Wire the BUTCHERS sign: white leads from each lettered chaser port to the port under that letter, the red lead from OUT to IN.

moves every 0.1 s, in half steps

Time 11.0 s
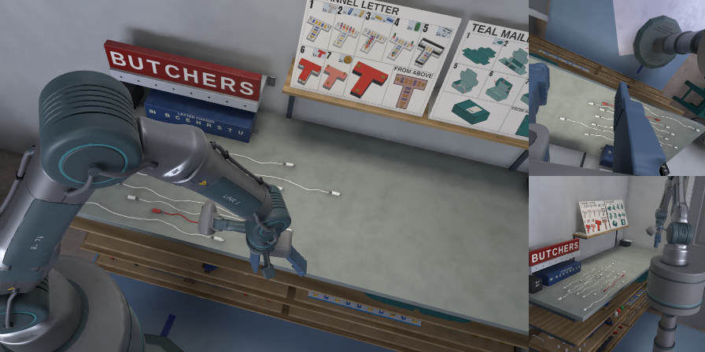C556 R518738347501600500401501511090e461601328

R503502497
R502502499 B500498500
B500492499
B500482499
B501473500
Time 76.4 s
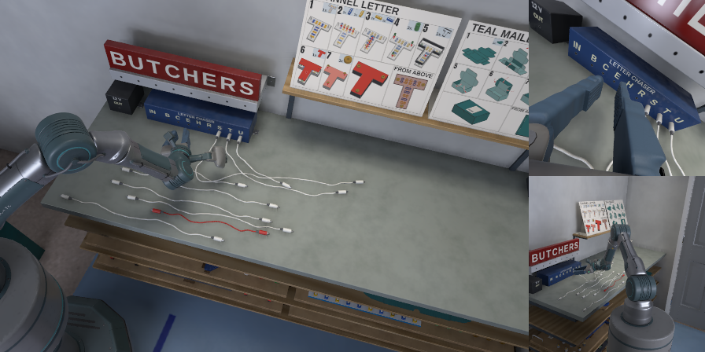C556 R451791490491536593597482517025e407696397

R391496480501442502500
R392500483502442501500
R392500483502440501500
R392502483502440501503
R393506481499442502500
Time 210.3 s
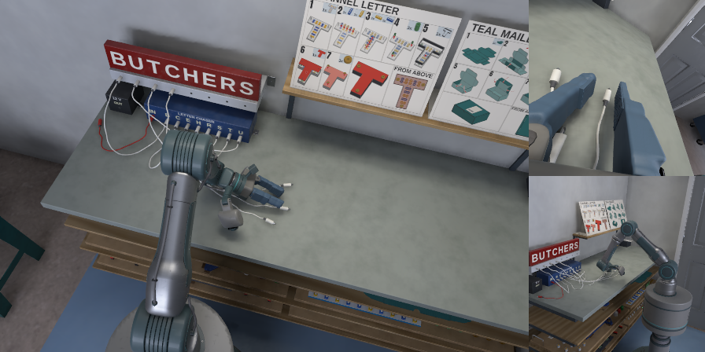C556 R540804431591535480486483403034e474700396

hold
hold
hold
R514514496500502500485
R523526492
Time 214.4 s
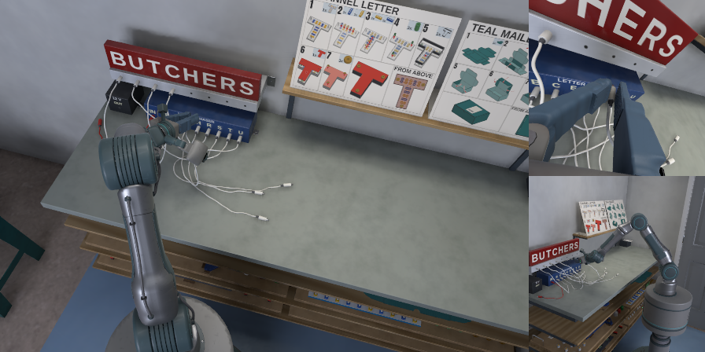C556 R465772492552537577585482451010e449682377

R456494591499468502500
R479500577501476502500
R495502561502486501500
R502504534502494501500
R505502512
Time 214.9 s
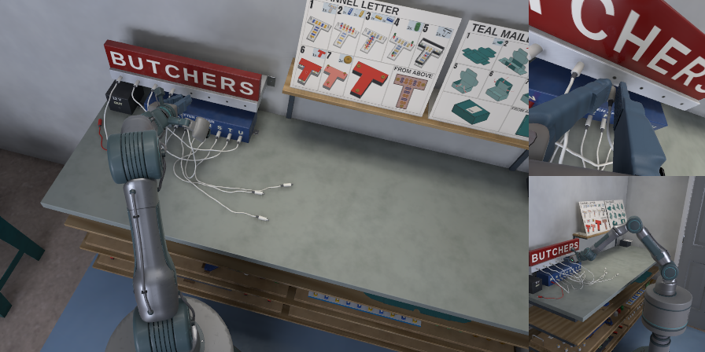C556 R456771512535537586594482470010e450688384

hold
hold
hold
hold
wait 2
R505498504500496500500
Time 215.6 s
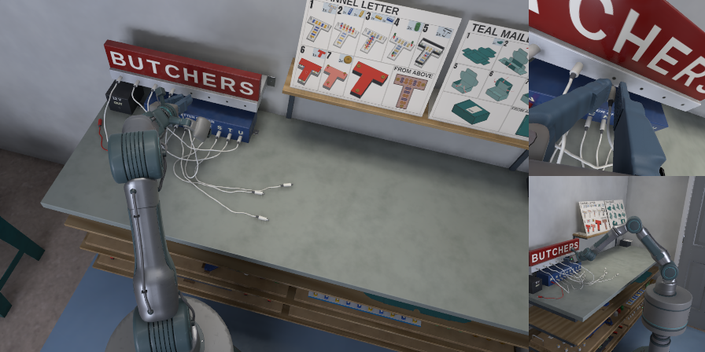C556 R457771513534537586594483470010e450688384

R507498511500494500500
R509498513
R505500512502498501500
R503500511
R505500510
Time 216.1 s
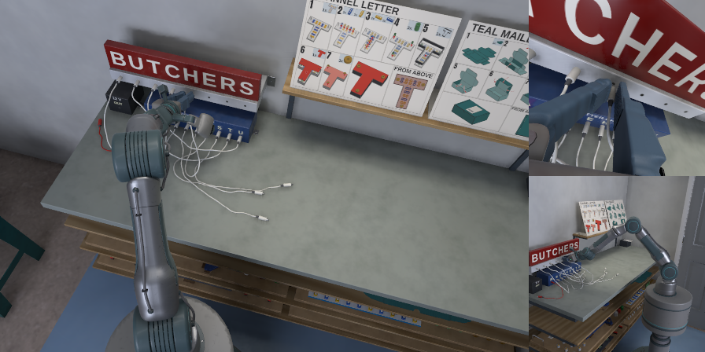C556 R458771516532537587595483472010e451689385

R504500507
R505500506
R504500507
R505500510
R505500512
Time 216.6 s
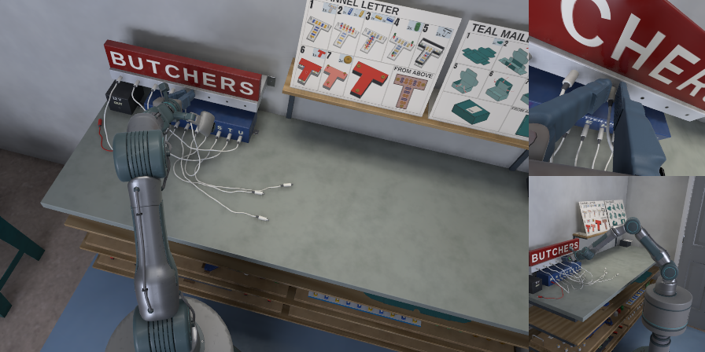C556 R459771518532537587595483473010e451690386

R505500512
R506500514
R506500516
R506500514
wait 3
R503500503
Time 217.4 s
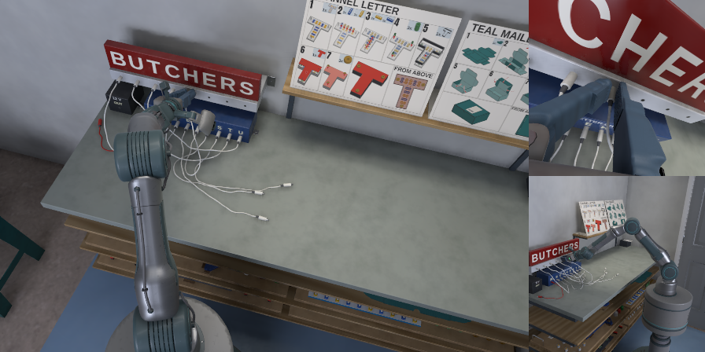C556 R459771519532538587595482473010e452691387

R501500498502500501510
R501500496502500501509
hold
hold
hold
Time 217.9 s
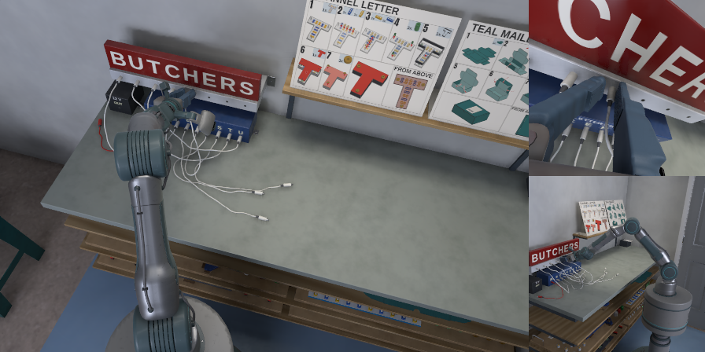C556 R459771519532537587595483473020e452691387

hold
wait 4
R502500494
hold
hold
hold
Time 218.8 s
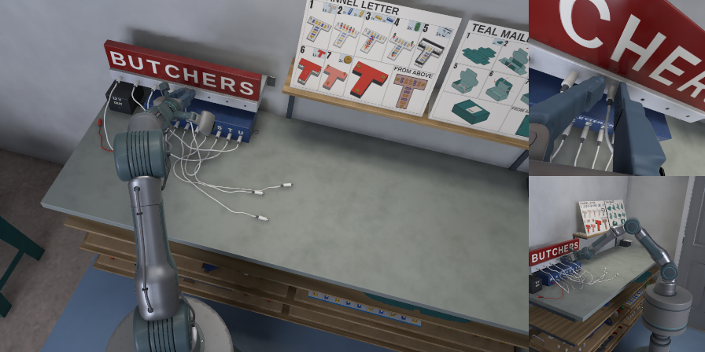C556 R459771519532537587595483473020e452690387

R500490487
R498478472
R501466446500506500500
R512468424500512500500
R532480399500526500500
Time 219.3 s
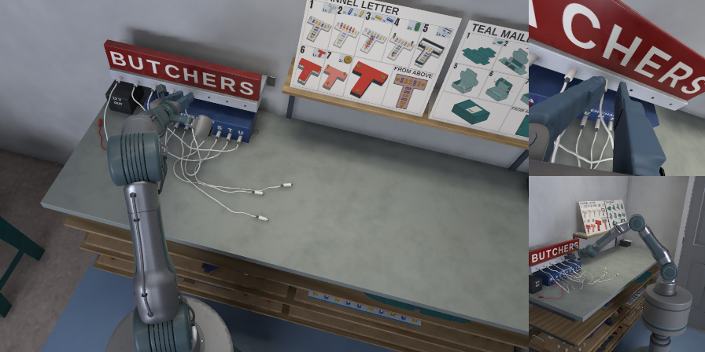C556 R459765507536537586593483468020e451684380

R556498381501540498503
R573516371499552498500
R582526372499558498504
R585534375500562500500
R586540379500562500500
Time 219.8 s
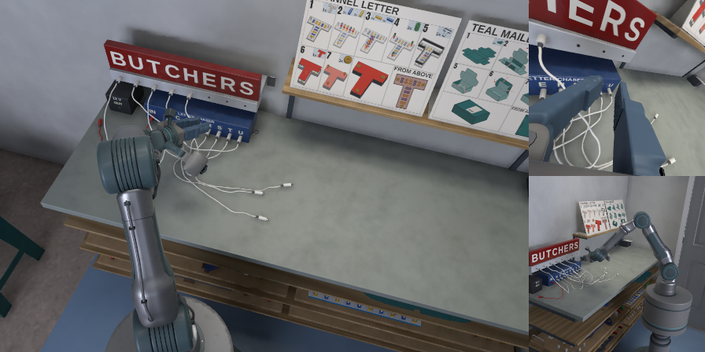C556 R477769477570536562570483430024e450679372

R584544383499562498500
R584546385499562498504
R584548385499562498500
R584550385500562500500
R583556387500562500500
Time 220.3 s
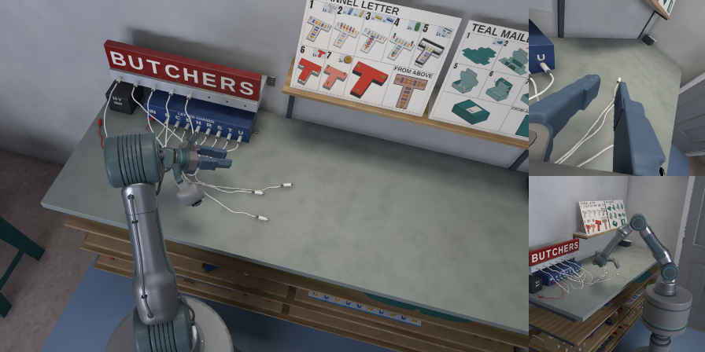C556 R498781450591536520527483405028e450683378

R583560389500562500504
R582564393499560498500
R580566398498556499500
R569568414500548500500
R560564430500538500500
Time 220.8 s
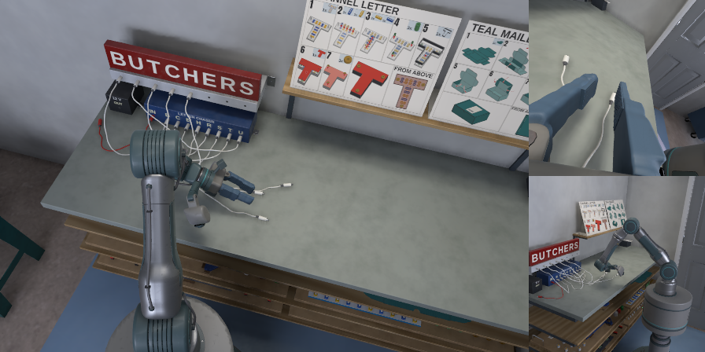C556 R516796426591536477482483403032e459692389

R543556452500526500500
R532544470500516500503
R517526484
R509512492500502500500
hold
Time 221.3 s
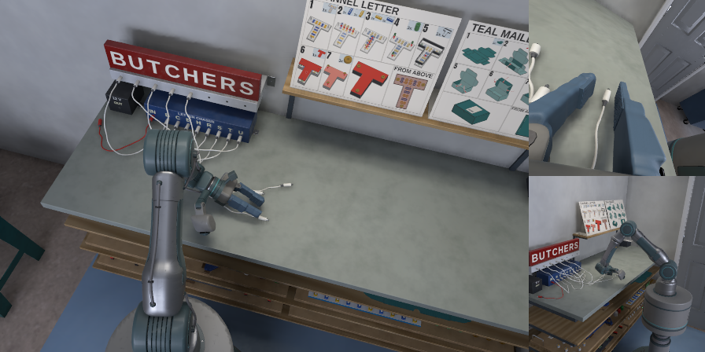C556 R522804421588535468473483405035e465698395

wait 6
R502502501
hold
hold
hold
R512514493500504500485
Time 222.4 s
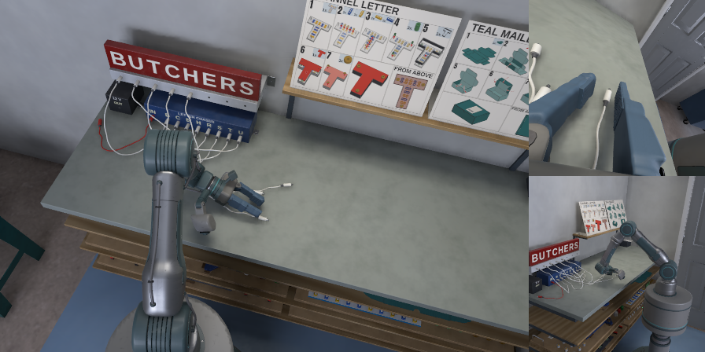C556 R522804421588535468473483405035e465699395

R521526492500506500500
R523532492500506500500
R514528494
R506522495
R503516497
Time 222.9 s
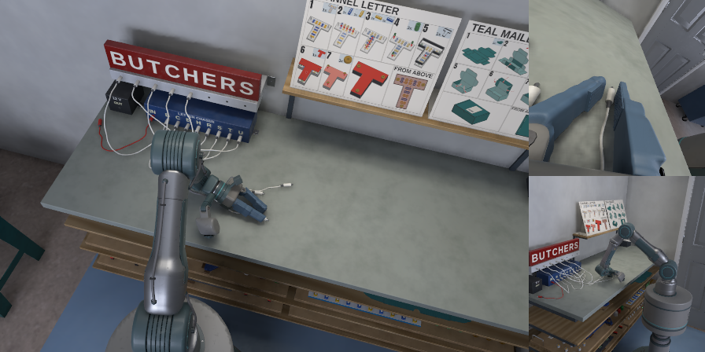C556 R525810420587535465469483406020e467703399

R501508498
R501508498
hold
R501508498499500502481
hold
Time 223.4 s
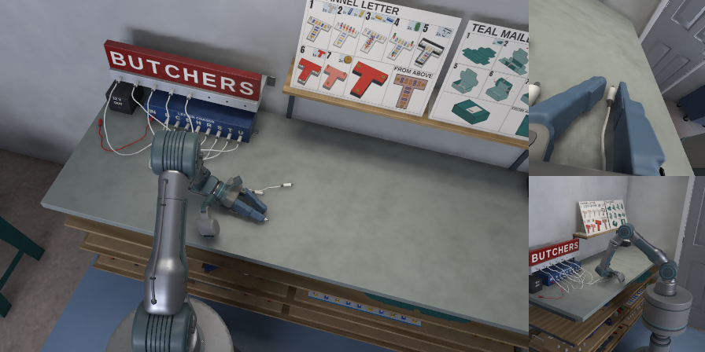C556 R525810420587535465469483406019e467704399

hold
hold
hold
hold
hold
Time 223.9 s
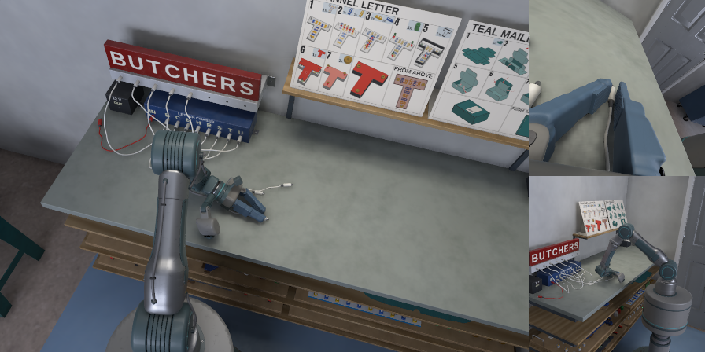C556 R525811420587535465469483406010e467704399

hold
R494480500499498502500
R485452510499492502500
R470424533500478500500
R455418553500464500500
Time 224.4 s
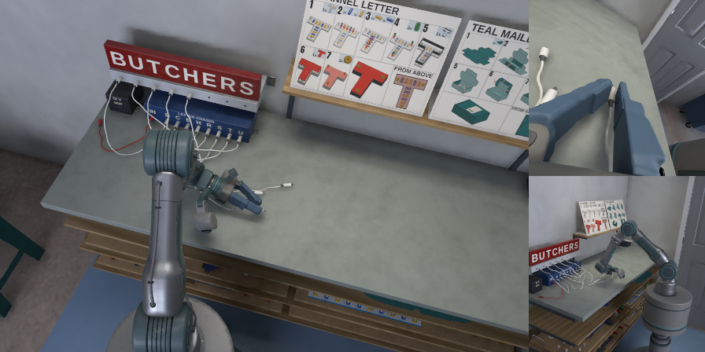C556 R522802423589536471476482405010e465698394

R439418574500452500500
R430426588500446500500
R426438597500442500500
R424448601500440500500
R426454601501438502500
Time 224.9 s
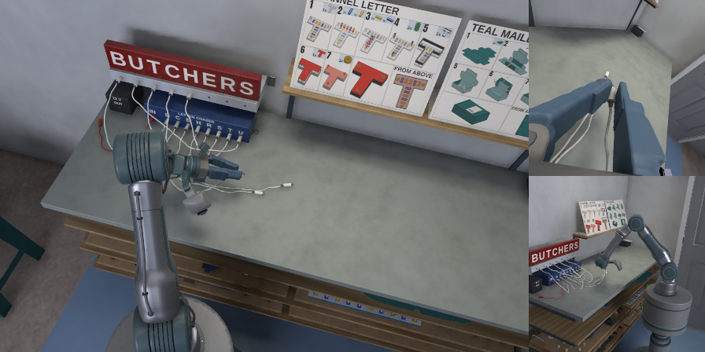C556 R503783448592536518526482405010e454685381

R426460601501440502500
R428464604501440502500
R427470608499438502500
R430472611499438502500
R431474613501438502500
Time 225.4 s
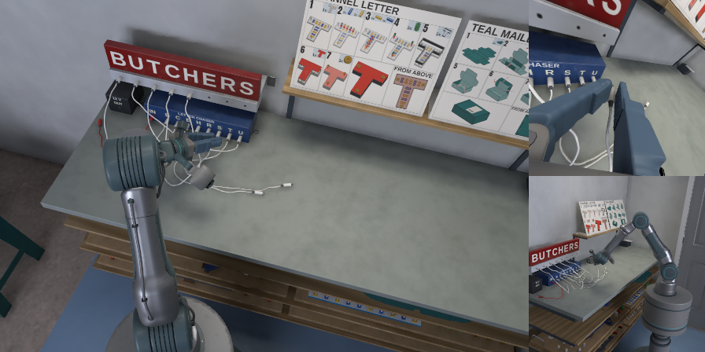C556 R486775472574537557566482427010e452680374

R435476621501440502500
R443482623501442502500
R460490615499450502500
R474496601501458502500
R493500581501472502500
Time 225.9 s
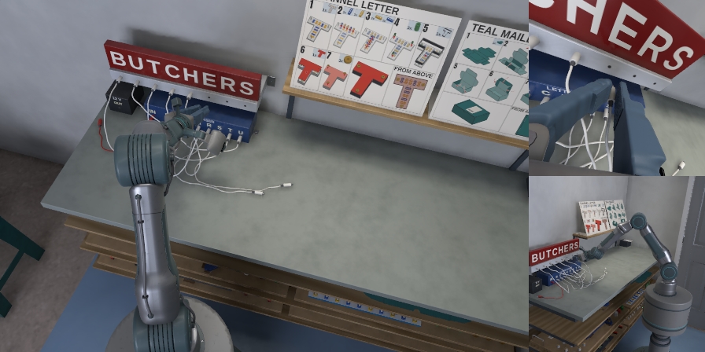C556 R473771500542538583591482463010e456682378

R503504561501482502500
R507504533
hold
R505500497500500500500
R503502497
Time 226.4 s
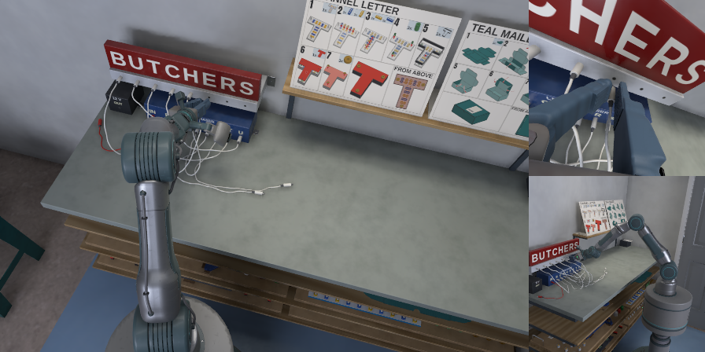C556 R473771509534538586594483470010e458685381

hold
hold
hold
R505500504502502501500
R509500511504502499500
R510500515
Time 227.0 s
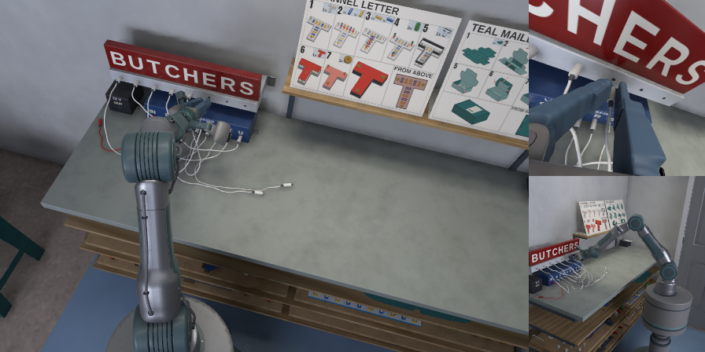C556 R473771510535537586594483469010e458686382

R507500512
R505500510
R504500507
R504500507
R504500507
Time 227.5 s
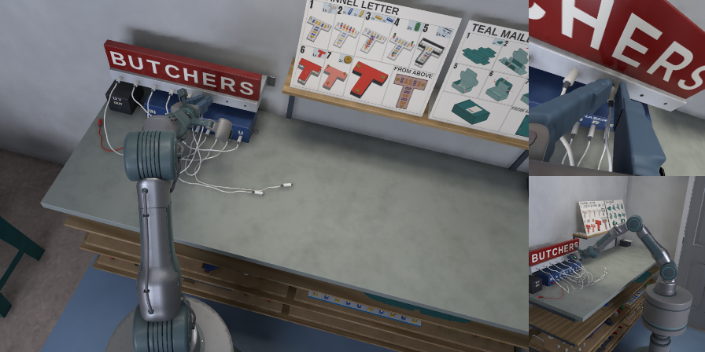C556 R474771513535536586593483469010e458687384

R504502507
R505502510
R505500512
R506500514
R506500516
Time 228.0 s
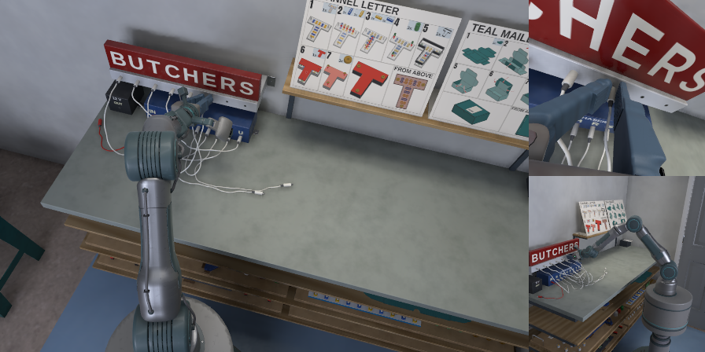C556 R474771514535537586593482469010e458688385

R507500519
hold
hold
R505500510
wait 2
R505500504
R503500497502500501510
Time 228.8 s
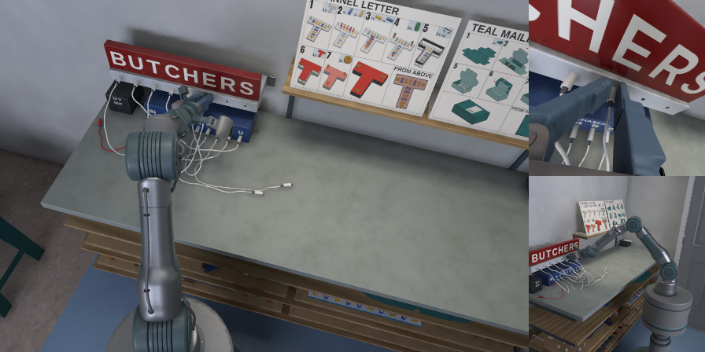C556 R475771516535537586594483469010e458689386

hold
R503500497
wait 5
R501500496
hold
hold
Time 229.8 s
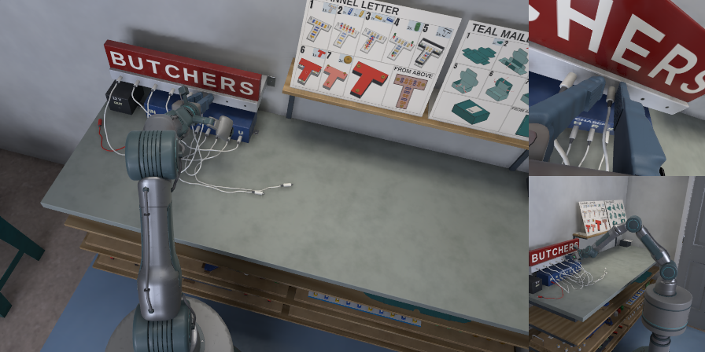C556 R475771515535536586593483469020e458688385

R501500496
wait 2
R498490485
R496478472
R502466451502504501500
R513468433500510500500
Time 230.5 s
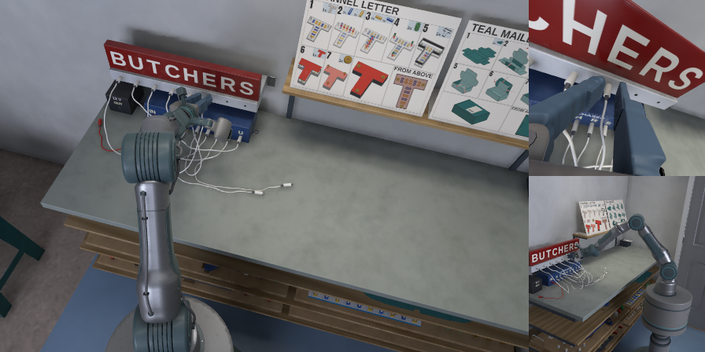C556 R474766509537536586593483467020e458684381

R537482417500518500500
R561500412500528500500
R582520414500534500500
R587530417501538498503
R590538420499540498500
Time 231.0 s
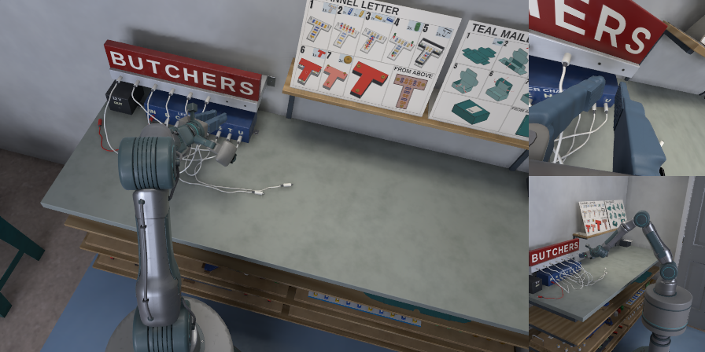C556 R490768488557535574582483445023e459678373

R592540423498542499505
R592542427500542500500
R591546431500542500500
R588550434501542498500
R588552434501542498504
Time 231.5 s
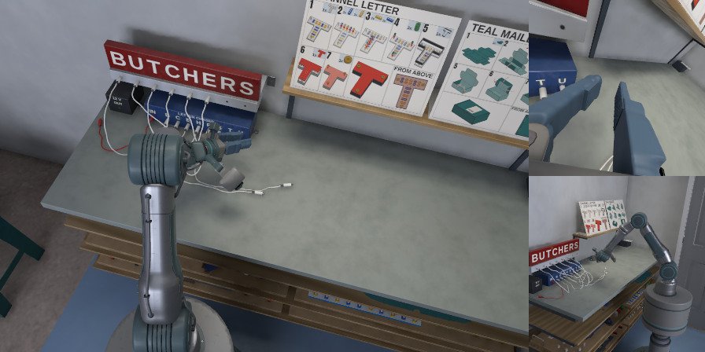C556 R512779472578535551559483421029e462682378

R588556436500542500500
R591558439500540500500
R588560442498538499500
R585564446498538499504
R576564456500534500500
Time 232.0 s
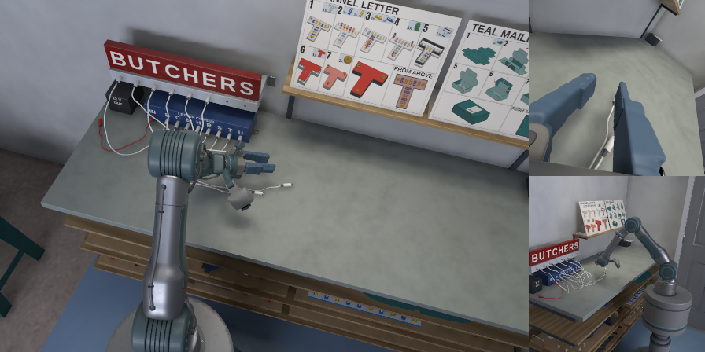C556 R533794458591536522530483406034e469691389

R565562465500526500500
R549554477500518500500
R535544487500510500500
R518526495
R509510497500502500500
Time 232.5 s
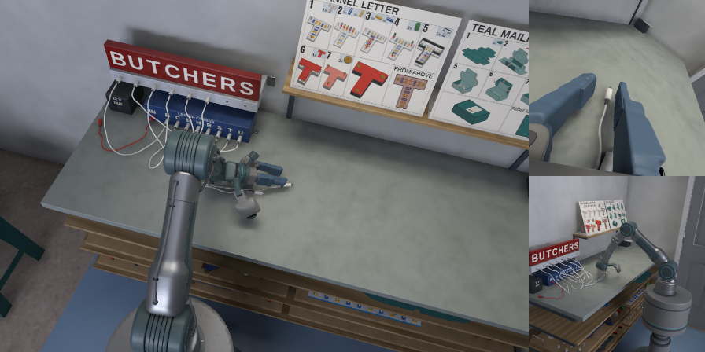C556 R543804454593535512519483403034e476701396

hold
hold
hold
R516514496502502501486
R530524496502504501500
R530532498
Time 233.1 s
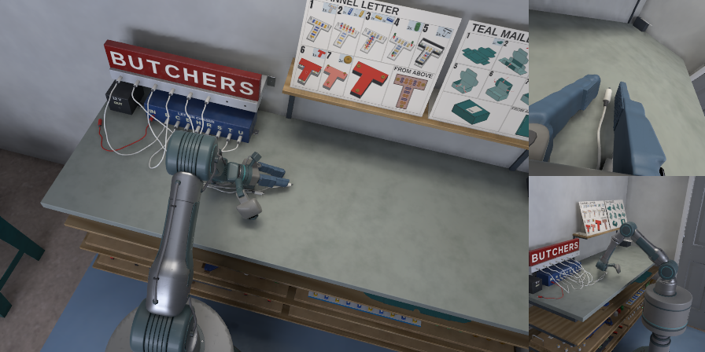C556 R545806454593535510517483403019e477703398

R515526500
R504520499
R503514497
R503510497
hold
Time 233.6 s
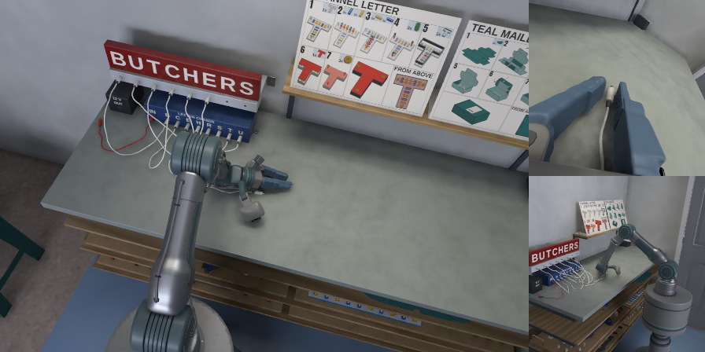C556 R547810454593535510517484403019e479706400

R503510497498500501481
hold
hold
hold
hold
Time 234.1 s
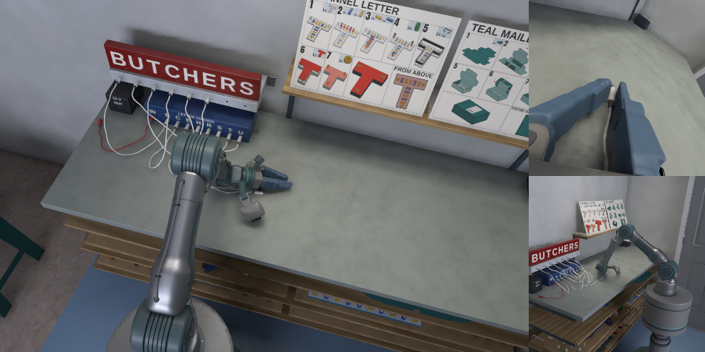C556 R547810454593535510517484403011e479707400

hold
R495482494498498499500
R486456498500494500500
R470424510500482500500
R454412522499468502500
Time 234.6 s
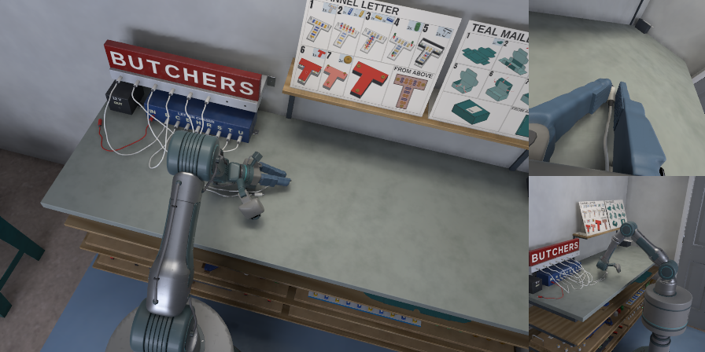C556 R544803455592535515522483404010e477700395

R435406535499454502500
R422410546500448500500
R413422554500444500500
R409434561499442502500
R409444567499442502500
